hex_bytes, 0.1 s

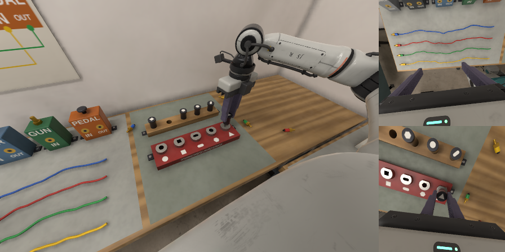R 153 348 388, 0 100 0, 83 0 56, 32. L -557 158 -41, 0 100 0, 88 0 47, 128. Base. Head -28 46. Camera 440, 0 72 69, 100 0 0

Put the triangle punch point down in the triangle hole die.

80080083A800800800D93800800800800800800000800800800800800
